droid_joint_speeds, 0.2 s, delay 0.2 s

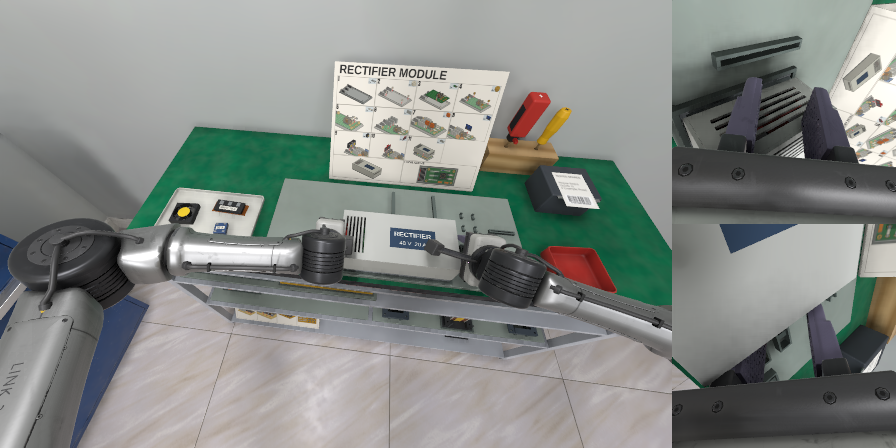R joints 51 67 -67 132 29 -80 -12, 474 -315 72, 66 -14 -74, 72 -14 68, 36. L joints 84 18 -101 109 37 -76 -1, 535 -25 71, 66 -14 -74, 72 -16 68, 36. Torso joints 279. Camera 230 -6 586, 55 -5 -84, -9 -100 0

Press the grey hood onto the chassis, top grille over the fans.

[0.00, 0.00, 0.01, -0.02, 0.07, 0.02, -0.02, 0.62, 0.00, -0.03, 0.00, -0.05, 0.08, -0.01, -0.05, 0.62, 0.000]
